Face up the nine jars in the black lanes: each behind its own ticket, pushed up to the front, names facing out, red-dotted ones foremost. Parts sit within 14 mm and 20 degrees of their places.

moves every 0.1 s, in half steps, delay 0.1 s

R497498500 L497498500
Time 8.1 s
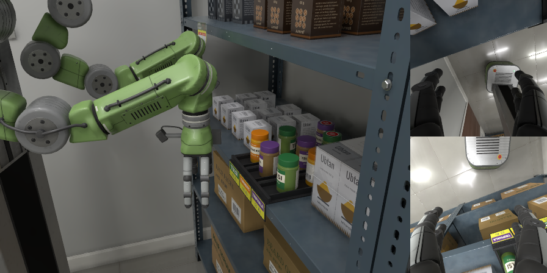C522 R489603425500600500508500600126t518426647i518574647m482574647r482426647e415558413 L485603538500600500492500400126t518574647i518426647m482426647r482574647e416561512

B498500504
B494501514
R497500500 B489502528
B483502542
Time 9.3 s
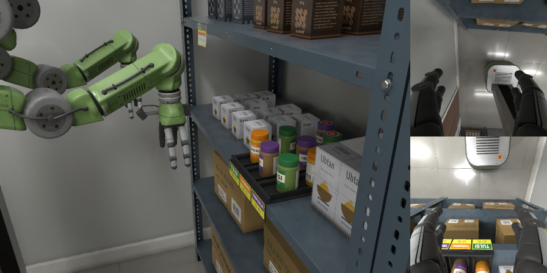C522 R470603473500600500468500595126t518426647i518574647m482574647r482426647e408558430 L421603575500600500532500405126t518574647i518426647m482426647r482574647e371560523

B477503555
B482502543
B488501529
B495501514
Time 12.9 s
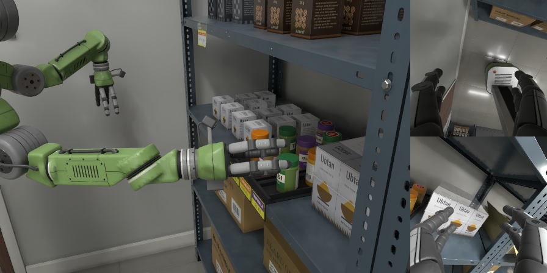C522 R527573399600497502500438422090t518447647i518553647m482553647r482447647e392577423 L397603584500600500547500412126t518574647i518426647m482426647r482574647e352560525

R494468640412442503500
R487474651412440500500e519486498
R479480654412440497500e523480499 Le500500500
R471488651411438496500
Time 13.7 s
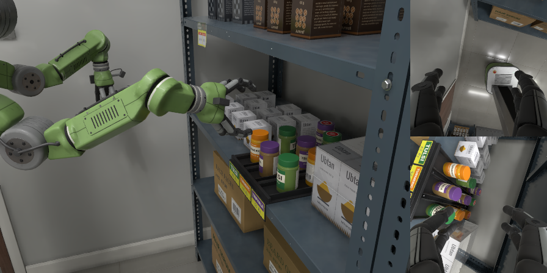C522 R517569457572540556511413548090t518447647i518553647m482553647r482447647e399572424 L397603584500600500547500412126t518574647i518426647m482426647r482574647e351560525

R458504563407450491500
R463506525406456492500
R470506491408464495500
R476506458419476499500
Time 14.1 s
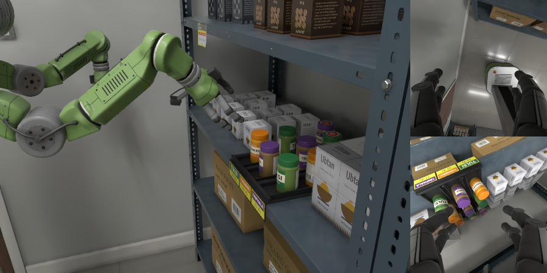C522 R509571466559570540482463591090t518447647i518553647m482553647r482447647e406567428 L397603584500600500547500412126t518574647i518426647m482426647r482574647e351560525

R482506440434488502500
R489504455461496503500
R495502481484498503500
hold
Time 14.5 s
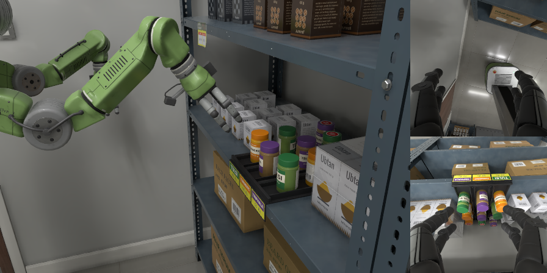C522 R506573456556581515474500597090t518447647i518553647m482553647r482447647e409564430 L397603584500600500547500412126t518574647i518426647m482426647r482574647e351560525

hold
Re500500500 L499500498e501504502
R499508498e500510500 L499510498e501512502
R499526498e499524498 L499526498e501524502
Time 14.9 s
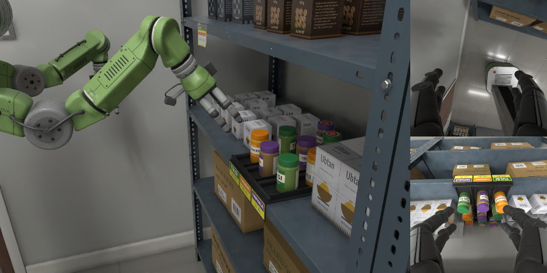C522 R506573456556582515474500596090t518447647i518553647m482553647r482447647e409564430 L397604584500600500547500412126t518574647i518426647m482426647r482574647e351560525

R499540498e496534498 L499540498e500534500
R499540498e496536498 L499540498e500536500
R499532498e500534500 L499534498e500534500
R497528500e500532500 L497528500e501532502
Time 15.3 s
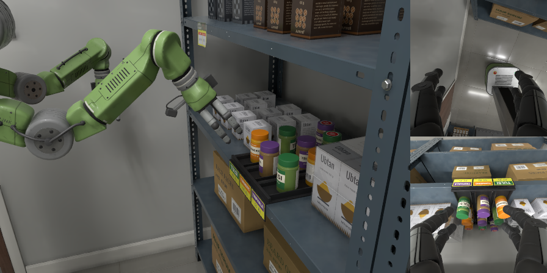C522 R507581456556582515474500596090t518447647i518553647m482553647r482447647e408570430 L397612584500600500547500412126t518574647i518426647m482426647r482574647e351566525

R497518500e504528502 L497518500e501528504
hold
Re504506502 Le501504502
R499498498
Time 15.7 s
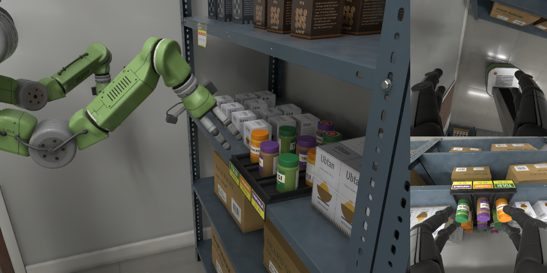C522 R506584456556582515474500596090t518447647i518553647m482553647r482447647e409575430 L397615584500600500547500412126t518574647i518426647m482426647r482574647e352572525

hold
hold
B504499500
B514497500
B528493500
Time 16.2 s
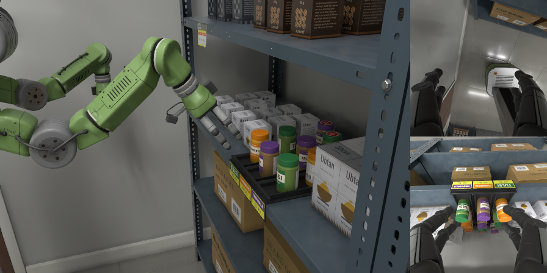C522 R507584456556582515474500597090t518447647i518553647m482553647r482447647e410575430 L397615584500600500547500412126t518574647i518426647m482426647r482574647e352572525

B539491501
B546489501
B547489501
B543489500
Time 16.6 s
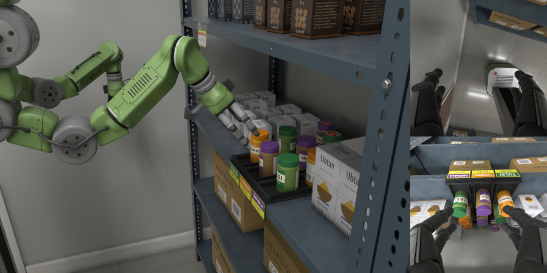C522 R520584460556582515474500596090t518447647i518553647m482553647r482447647e424575434 L411615588500600500547500412126t518574647i518426647m482426647r482574647e366572529

B533492500
B520495500
hold
hold
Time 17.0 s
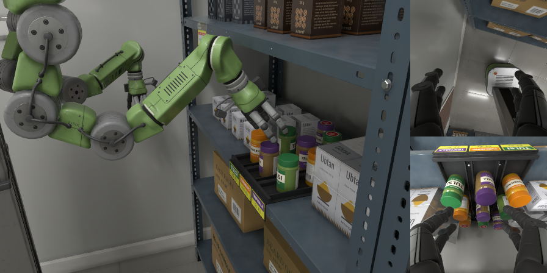C522 R537585465555582515474500596090t518447647i518553647m482553647r482447647e438575438 L427615592499600500547500412126t518574647i518426647m482426647r482574647e380572532

hold
hold
hold
hold
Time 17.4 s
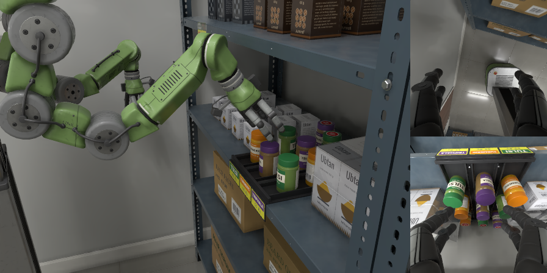C522 R534584464556581515474500596090t518447647i518553647m482553647r482447647e438575438 L425614591500600500547500412126t518574647i518426647m482426647r482574647e380572532

hold
hold
hold
hold
